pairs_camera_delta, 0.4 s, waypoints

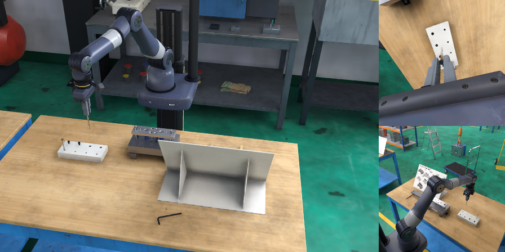R -426 -61 1704, -2 83 56, -17 55 -82, 10. Base. Camera 1969, 2 -83 -56

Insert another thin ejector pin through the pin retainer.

position x=+149 y=-6 z=+14 rotation rx=+0.0 ry=+0.1 rz=-0.2 grip=-10 | base forward=+0 left=+0 turn_left=+0.0
